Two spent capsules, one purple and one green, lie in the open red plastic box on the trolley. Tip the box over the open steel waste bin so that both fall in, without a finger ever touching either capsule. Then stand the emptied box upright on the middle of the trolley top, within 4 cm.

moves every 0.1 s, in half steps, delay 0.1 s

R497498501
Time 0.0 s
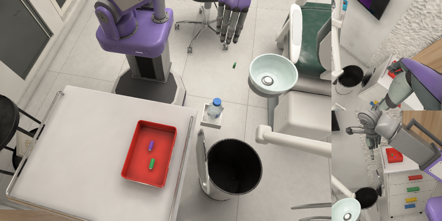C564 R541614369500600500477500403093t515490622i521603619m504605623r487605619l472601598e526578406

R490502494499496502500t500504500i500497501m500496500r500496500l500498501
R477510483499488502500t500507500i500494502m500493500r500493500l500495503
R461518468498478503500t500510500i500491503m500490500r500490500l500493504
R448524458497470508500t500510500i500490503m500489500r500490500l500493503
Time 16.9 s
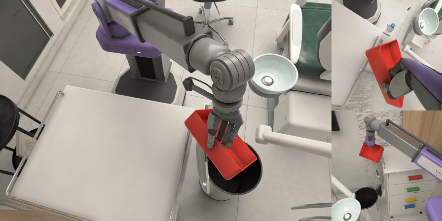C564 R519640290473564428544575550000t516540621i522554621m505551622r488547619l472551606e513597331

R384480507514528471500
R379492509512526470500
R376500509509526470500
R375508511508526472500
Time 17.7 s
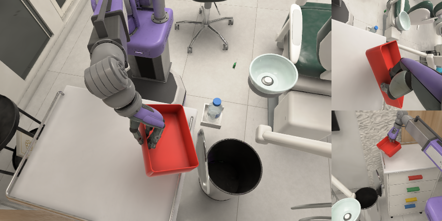C564 R472642294480582446583543536000t516540621i522554621m505551622r487547619l472551606e459597330

R380528514502522478500
R379532516500522477500
R379534516499522476500
R383540516498522477500t498523489i497481492m500497499
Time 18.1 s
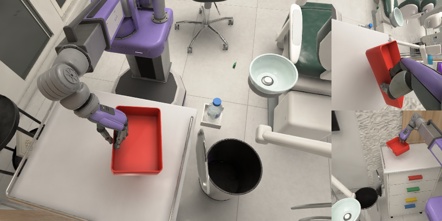C564 R449648296486585449593529523000t516540621i522554621m505551622r487548619l472551606e434604335

R384542515498522477500
R392550514498522480500
R403552515497518482500t499524488i498483493r502493496
R426556512499514487500
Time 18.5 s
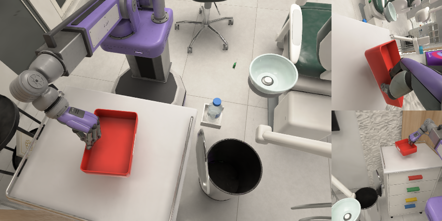C564 R428657299491586450599515508000t516539622i521553620m505551622r487548619l472551606e412615341

R447554509498510492500
R468550506499506494500
R481544504499504497500
R493536503
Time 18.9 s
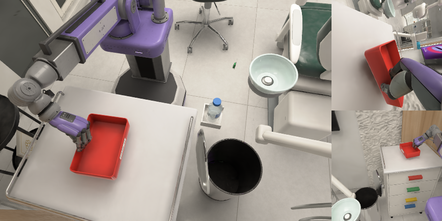C564 R418668300494586449600509502000t516540622i521553620m505551622r488548619l472551606e401626345

R498532503
R499528502
R499524502
R499514502
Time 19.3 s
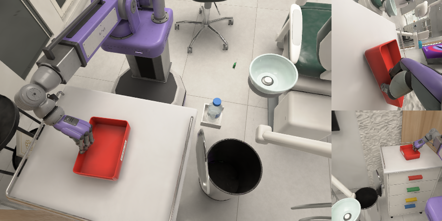C564 R418675300493586449600509502000t516540622i521553620m505551622r488548619l472551606e400632346

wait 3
R499500502t499513495i499491497m500499500r501497498
Rt501500500i501500500m500501500r500501500
Rt500499500i500501500l500501500
hold
Rt500500499i499500500m500501500r500501500l500502500
Rt500499499i500501500m500502500l500502500
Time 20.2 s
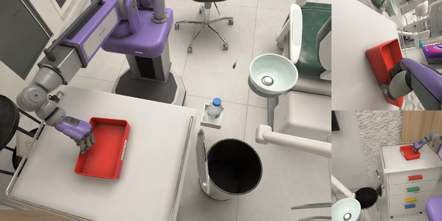C564 R418676300493586449600509502001t516537622i521554621m504552622r488549619l472552607e400633346

Rt500496499i500505501m500505500r500505500l500505501
Rt499491500i500511502m500510500r499515502l500511501
Rt499490501i500512502m500511501r500516501l500514501
Rt500491501i500510501m500511501r500510500l500513500
Rt500496500r500507499l501508500
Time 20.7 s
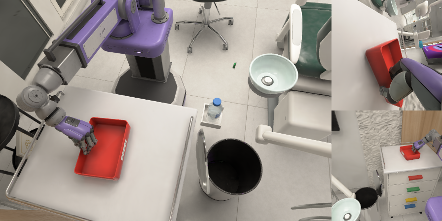C564 R418676300493586449600509502018t515530622i521564623m504562623r487562620l472563608e400633346

Rt500499500
Rl500502500
hold
R499490502r500501500
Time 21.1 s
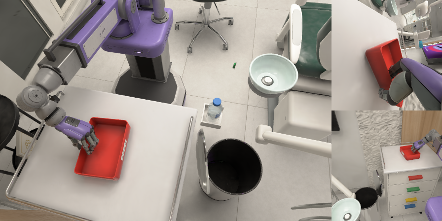C564 R418676300493586449600509502028t515526622i521569623m504569623r487569619l473571608e400633346

R499474502
R499452502
R499434502
R496422510
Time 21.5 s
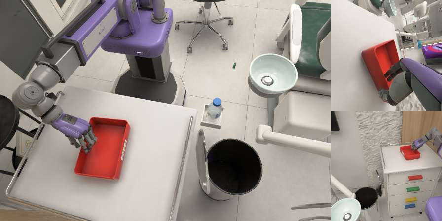C564 R418670300493586449600509502028t515526622i521569623m504569623r487570619l472571608e400630346

R491418518
R486422526
R484428533
R484440533
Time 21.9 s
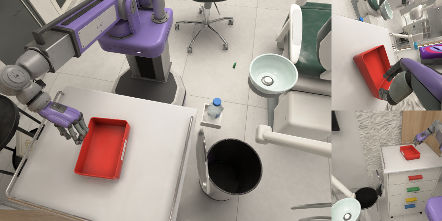C564 R416655304493586449600509502028t515526622i521569623m504569623r487570619l472571608e399617348

R485450531
R489466521
R493482512
hold
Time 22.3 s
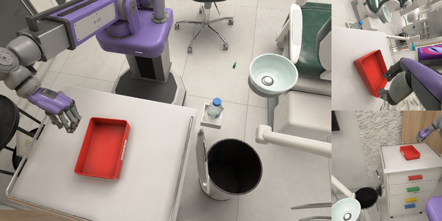C564 R414646309493586449600509502028t515526622i521569623m504569623r487570619l472571608e397609353

hold
hold
hold
hold
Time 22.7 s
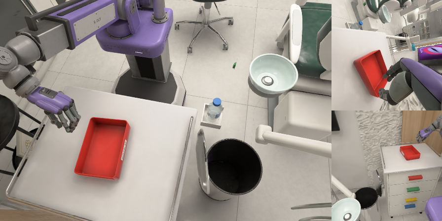C564 R413646309493586449600509502028t515526622i521569623m504569623r487570619l472571608e396609353

hold
hold
hold
hold
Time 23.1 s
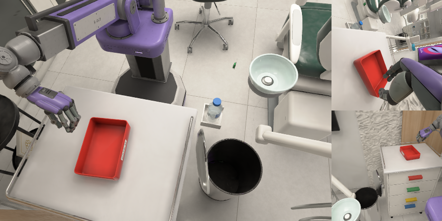C564 R413646309493586449600509502028t515526622i521569623m504569623r487570619l472571608e396609353

done
